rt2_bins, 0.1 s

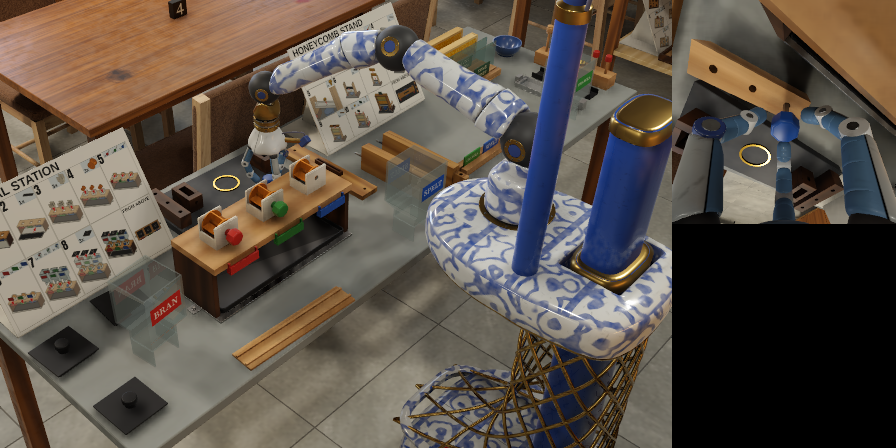R 642 173 95, 1 -1 -100, -11 99 -1, 45, tips 0 -31 147, 26 15 147, -27 15 147. Base. Camera -670 1358 1342, 53 -58 -62, -73 -68 1

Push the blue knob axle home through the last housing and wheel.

0 128 128 128 128 128 128 186 128 132 128 124 126 128 132 125 128 128 128 128
